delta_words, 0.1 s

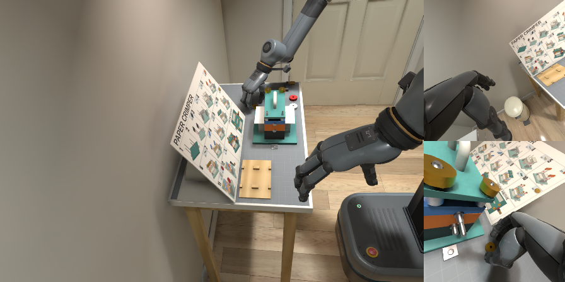R 74 779 1008, -1 100 -1, -86 -2 -50, 34, tips 17 21 124, 26 72 124, 6 72 124, -13 40 66. L 161 450 336, 0 100 0, 100 0 -9, 96, tips 17 13 122, 29 -106 123, 6 -107 125, -18 -107 121. Base. Camera 1609, -9 69 72, 99 14 0

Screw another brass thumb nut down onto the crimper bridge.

R down 11 away 1 tipaway 0 close 1t500500500i500500500m500500500r500500500 L right 0 tipaway 0 B500500500
